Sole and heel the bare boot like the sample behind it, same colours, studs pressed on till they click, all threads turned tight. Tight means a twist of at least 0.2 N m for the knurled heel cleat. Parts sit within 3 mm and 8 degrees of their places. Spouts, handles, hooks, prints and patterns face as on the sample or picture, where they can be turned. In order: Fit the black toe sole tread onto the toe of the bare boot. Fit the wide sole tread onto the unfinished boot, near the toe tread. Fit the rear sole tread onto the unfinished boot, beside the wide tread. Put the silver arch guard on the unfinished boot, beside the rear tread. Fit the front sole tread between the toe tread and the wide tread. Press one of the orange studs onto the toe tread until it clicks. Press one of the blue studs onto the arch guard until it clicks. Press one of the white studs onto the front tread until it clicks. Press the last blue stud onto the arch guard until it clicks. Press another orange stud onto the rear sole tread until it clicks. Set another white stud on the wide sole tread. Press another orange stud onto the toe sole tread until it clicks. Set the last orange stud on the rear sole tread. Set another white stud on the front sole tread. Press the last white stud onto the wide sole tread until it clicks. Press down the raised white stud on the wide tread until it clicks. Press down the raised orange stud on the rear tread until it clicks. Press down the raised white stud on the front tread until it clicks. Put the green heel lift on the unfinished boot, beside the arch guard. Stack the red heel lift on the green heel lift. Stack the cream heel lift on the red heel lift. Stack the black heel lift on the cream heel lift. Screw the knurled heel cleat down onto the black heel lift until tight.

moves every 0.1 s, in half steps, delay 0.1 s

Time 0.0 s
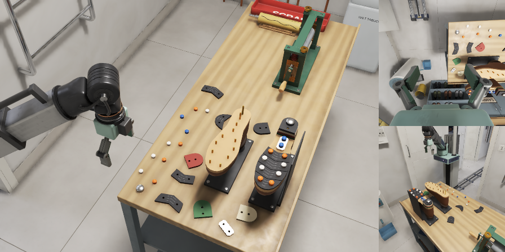C549 R451714417500600500543500590096e428668413

hold
B504500503
B514500512
B528500524
B542499536
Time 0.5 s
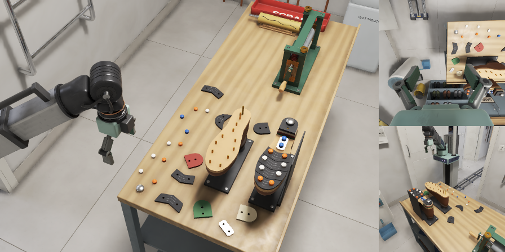C549 R455714420500600500540500591096e433668416

B553498545
B560497551
B563494553
B562491552
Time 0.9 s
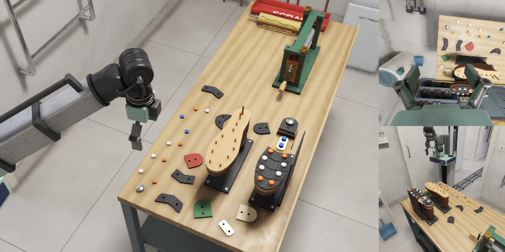C549 R470715432500600500529500596096e446668423

B557490549
B548490542
B536491533
B519494521
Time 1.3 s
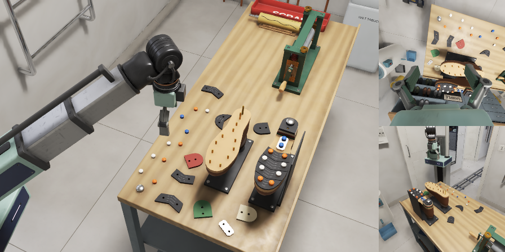C549 R484715444500600500515500599096e464668434

hold
hold
hold
hold
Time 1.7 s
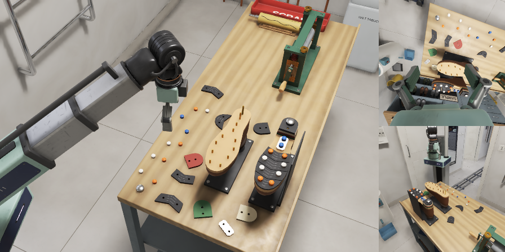C549 R484714445500600500513500599096e464668435

hold
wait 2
R511518520500490500460
R524538543500480500460
R539564573500468500460
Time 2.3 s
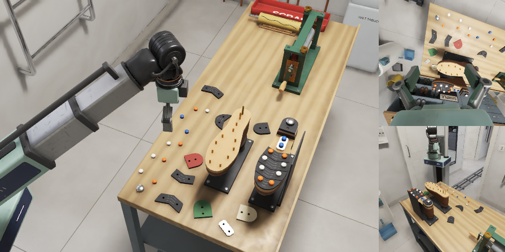C549 R485716446500600500511500599095e465670437

R551580595500458500462
R556592607500452500500
R560598614500450500500
R561600615501448499500
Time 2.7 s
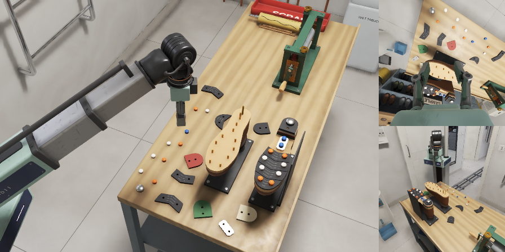C549 R493728461500600500488500599052e474681452

R561602615501448499500
R560602614501448499500
R560604614500450500500
R560604614500450500500
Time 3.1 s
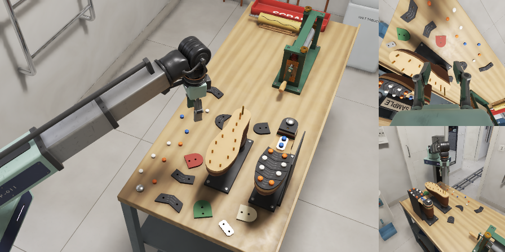C549 R502745479500600500461500592052e483695468

R560606614500450500500
R558606612501450499500
R557608611501452499500
R556610609501452499500
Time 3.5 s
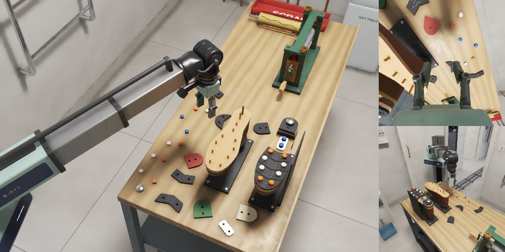C549 R512762497500600499437500578052e493710485

R556612607500454500500
R553616598500458500500
R548616589500462500500
R535606566501472499500
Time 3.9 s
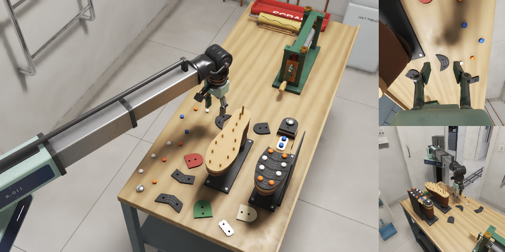C549 R521780514500600499419500559052e503726501

R523586545501482499500
R511554523501490499500
R504528510
hold
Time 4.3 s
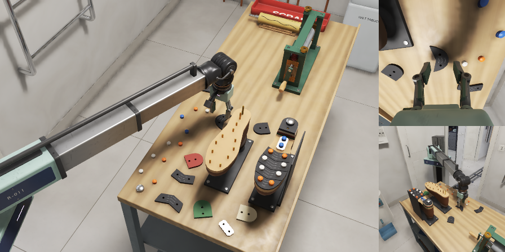C549 R525793522500600500414500550052e505736506

hold
hold
R501520499
R502536496501500501500
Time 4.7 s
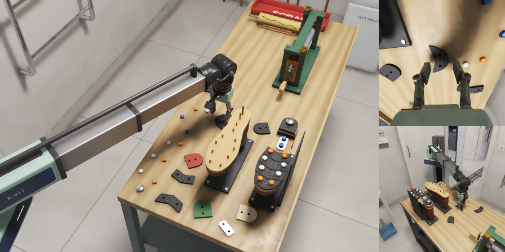C549 R525794522500600500413500550052e505736506

R503544497
R501538499
hold
R500510500
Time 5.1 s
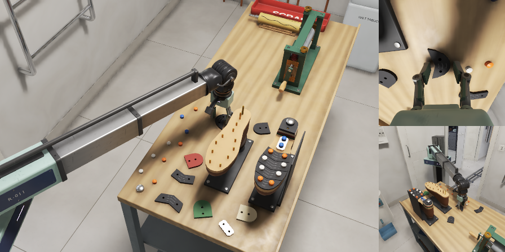C549 R525800521500600500413499550052e506741506

hold
hold
R500500500500500500460
R500500500500500500460
R500500500500500500460
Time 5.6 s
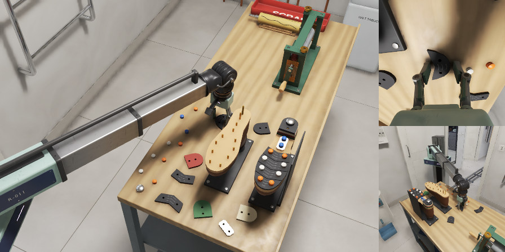C549 R525801521500600501413499550047e506742506

R500500500500500500461
R499496499
R497472494500496500500
R492442486500490500500
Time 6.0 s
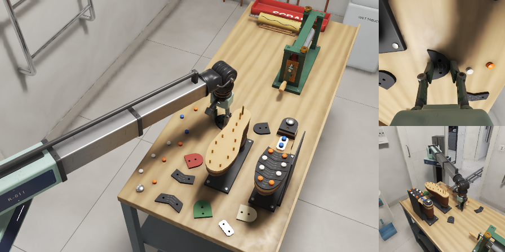C549 R525800521500600501413499550037e506742505

R483404464497476500500
R472380441497460500500
R462368418496444501500
R457366404496434501500
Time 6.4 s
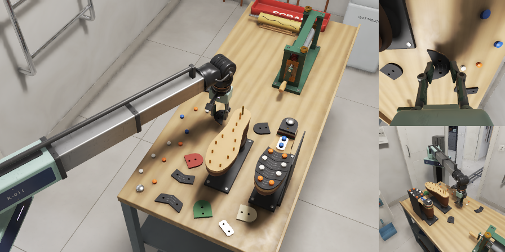C549 R523788517500600500408500540037e504731502

R456372391496426501500
R459380383497422500500
R463392370497418500500
R472404359499416501500
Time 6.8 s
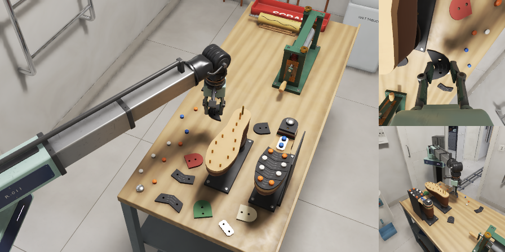C549 R515765498500600498400500497037e494709482

R481418351499414501500
R488432344499412501500
R496450337500412500500
R504464332501414501500
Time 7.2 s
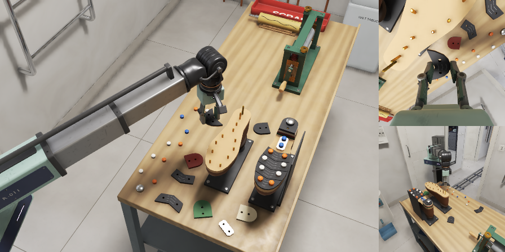C549 R512752474501600498412500452037e490699460

R511480331501416501500
R517492339500422503500
R514504366500436503500
R512514399500452503500
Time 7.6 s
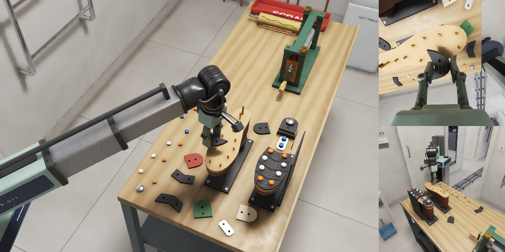C549 R514749448500600499442500418037e491697436

R508518441
R505516470500486500500
hold
hold
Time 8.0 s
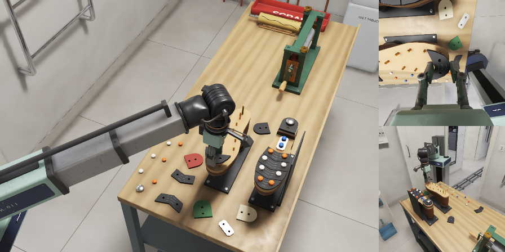C549 R515751438499600500456499410037e492699430

hold
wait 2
R499504501
R499510501
R500514503
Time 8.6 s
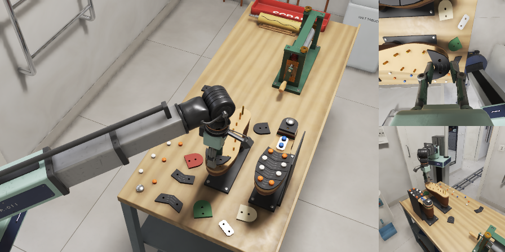C549 R515751437500600500457500410037e492699429

R501516501
R501516501
R500516500
R500516500
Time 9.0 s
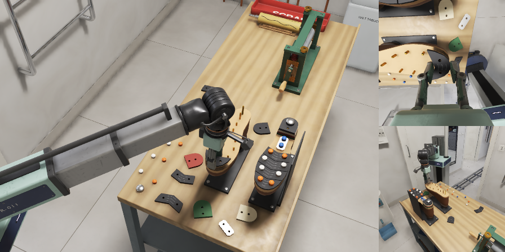C549 R515754438500600500457500410037e492702430

R500516500
R500514500
R500514500
R500514500
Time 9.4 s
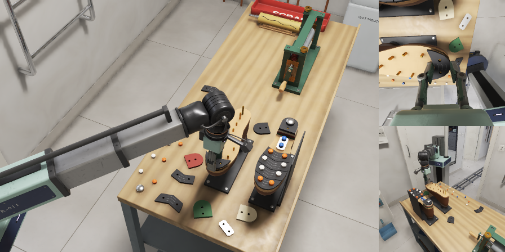C549 R515756438500600500457500410037e492704430

R500512500
hold
hold
R500502500500500500514
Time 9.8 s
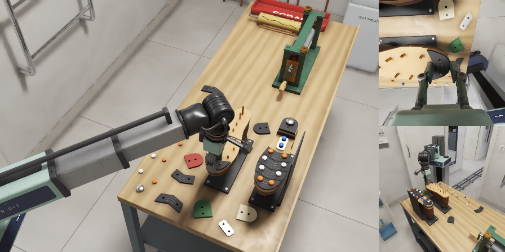C549 R515758438500600500457500410037e492705430

hold
hold
hold
hold
R500492500
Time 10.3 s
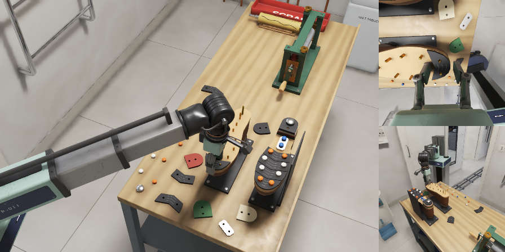C549 R515758438500600500457500410052e492705430

R500480500
R500468511500502500500
R499462528
R499466566500504500500
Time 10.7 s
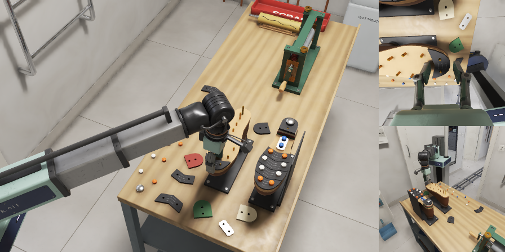C549 R515755438500600500456500410052e492702431

R498476606500506500500
R498492641500508500500
R499508660500508500500
R499522666500508500500
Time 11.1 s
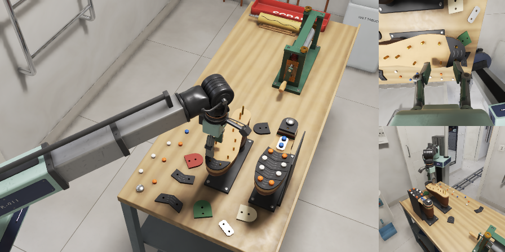C549 R515752455500600500453499412052e493700448

R500534667500506500500
R503542667500506500500
R504548666500506500500
R506552664503506500500
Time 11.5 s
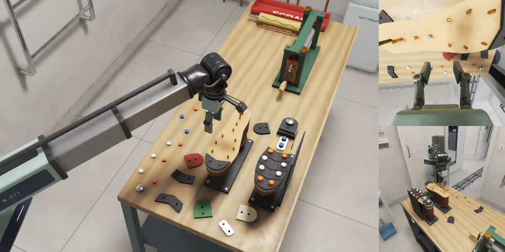C549 R515757482500600499450499413052e495705472

R506556664503506500500
R507558663503506500500
R509562662500506500500
R510564660500506500500
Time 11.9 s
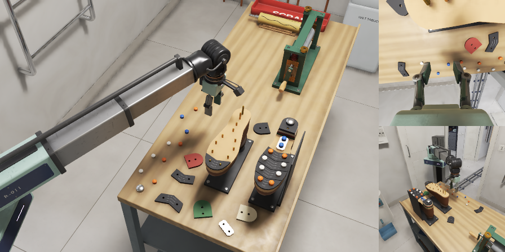C549 R517766508500600500447499415052e497713496

R510566660500506500500
R510570657501506499500
R512570656501506499500
R510574655
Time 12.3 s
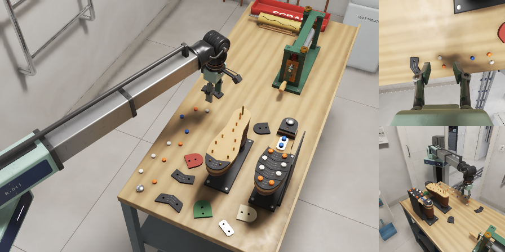C549 R518775530500600499445499417052e500719514

R510576652500504500500
R508576629501504501500
R505572599
R505554561
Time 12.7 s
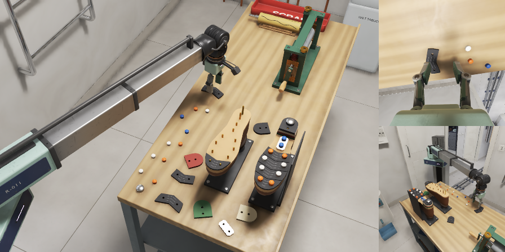C549 R520789557500600499442499418052e503733541

R502534531501502499500
hold
hold
hold
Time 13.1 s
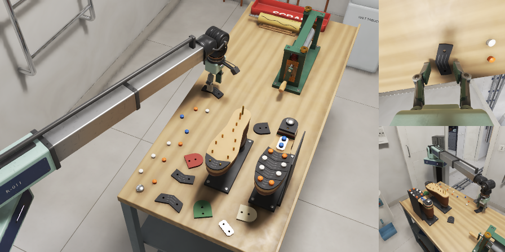C549 R521794562500600500442500419052e504737544

R500502500
R499516501500498500500
R499530501
R499536501
R499532501
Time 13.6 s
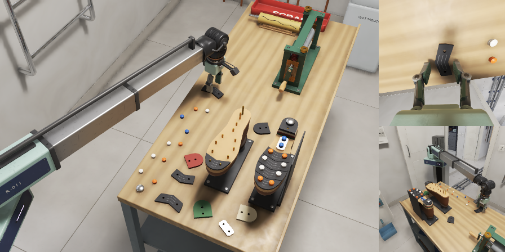C549 R520797562500600500442500418052e503740544

R499520499
hold
hold
R500500500
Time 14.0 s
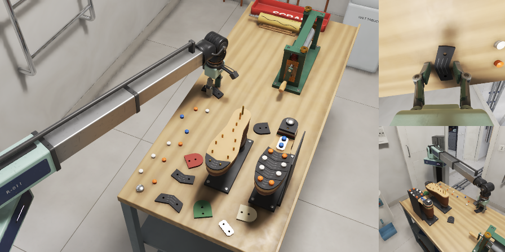C549 R520800562500600500442500418052e503742544

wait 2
R500500500500500500460
R500500500500500500460
R500500500500500500460
R500500500500500500460
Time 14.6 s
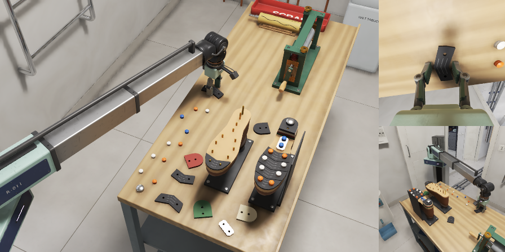C549 R520800562500600500442500418037e503742544

R500500500500500500490
R500500500500500500490
R500490494500504500490
R500470486501510501500
R498448466501526501500
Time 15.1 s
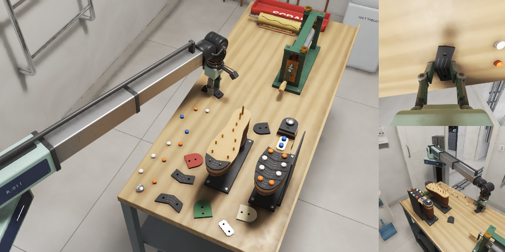C549 R520799562500600500441500419036e503741544

R496432440501546501500
R496426419501564501500
R496424405501576501500
R496426397501582501500
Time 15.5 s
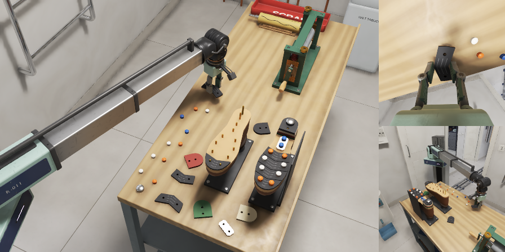C549 R520789553499600501423500436036e503734537

R497432394501584501500
R497434394501586501500
R498436392500586500500
R498440395500586500500
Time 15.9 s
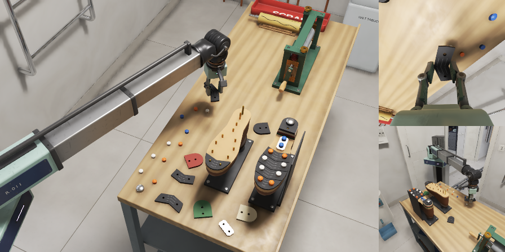C549 R519778536499600502403500478036e501723520

R499440394500586500500
R499444394501586501500
R499446394501586501500
R499446394500586500500
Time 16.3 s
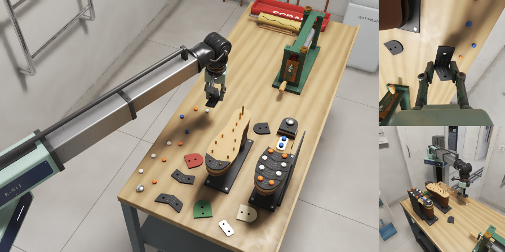C549 R519769519500600503403500525036e499715504

R499448394499584501500
R501452392499584501500
R504454393499584501500
R505458391500586500500
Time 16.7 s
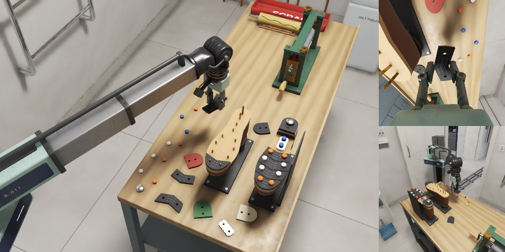C549 R519760500501600502429499571036e498706484

R505460391500586500500
R505462391500586500500
R508466391499586501500
R509472390500586503500
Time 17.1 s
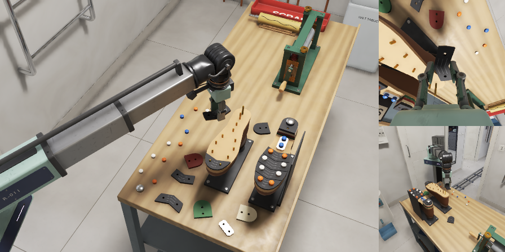C549 R519754484502600502464499593036e497702472

R512476390500586503500
R512484390500584503500
R515492393500582503500
R515504404500572503500
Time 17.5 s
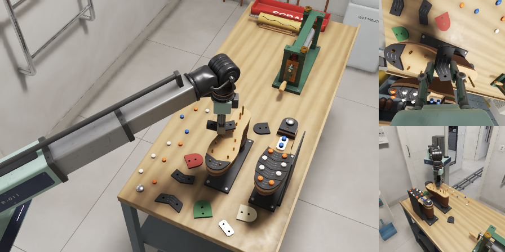C549 R521750465501600501516499599036e499698453

R513516423500560503500
R509520448500540503500
R507520472499522501500
hold
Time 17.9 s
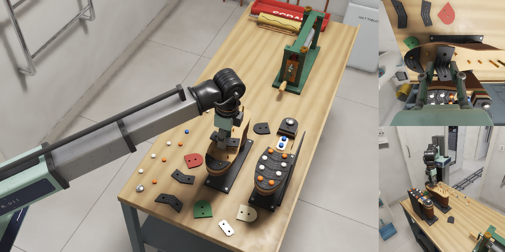C549 R523753454500600501542499591036e501700444

R502506496
hold
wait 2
R499502501
R497502500500502500500
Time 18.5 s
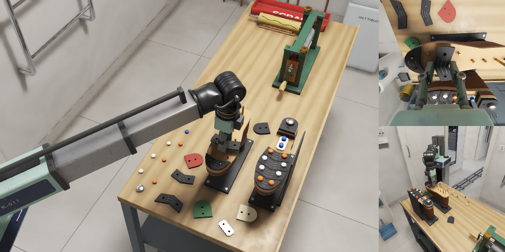C549 R523754454500600500543500590036e501701444

R496506501
R497510500
R499512501
R500514500
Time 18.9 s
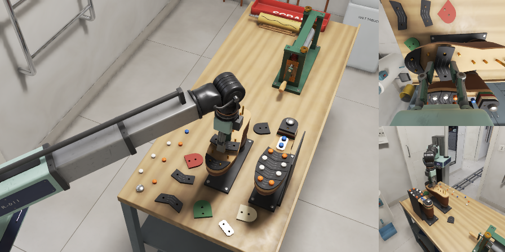C549 R523755454500600500544500590036e500702444

R500514500
R500516500
R500516500
R500514500
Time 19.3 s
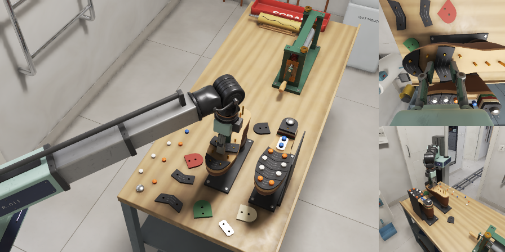C549 R523757454500600500544500590036e500704444

hold
hold
R500500500
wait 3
R500500500500500500540
R500500500500500500540
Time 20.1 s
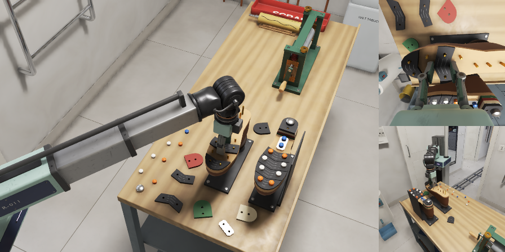C549 R523758454500600500544500590036e500705444

R500500500500500500540
R500500500500500500540
R500500500500500500540
R500500500500500500523
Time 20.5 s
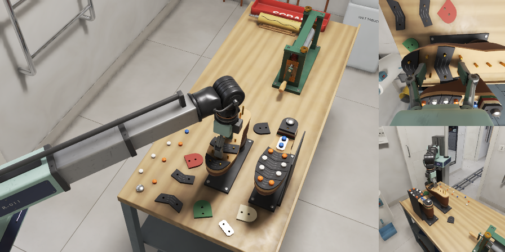C549 R523758454500600500544500590076e500705444

hold
hold
hold
hold
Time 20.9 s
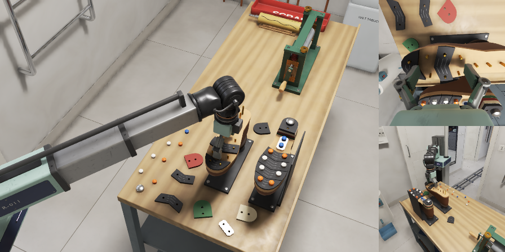C549 R523758454500600500544500590094e500705444

hold
R500490500
R497480500
R479474501500490500500
R453480503500478500500
R421494506500456500500
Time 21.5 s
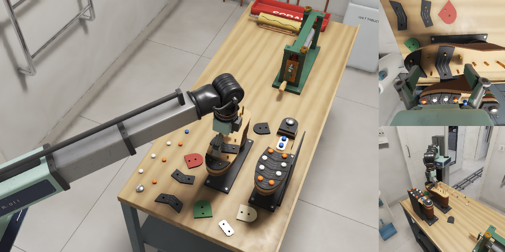C549 R521755454500600500542500591094e500703444

R396508509501438499500
R388526512501424499500
R393542512500418500500
R412558511499414499500
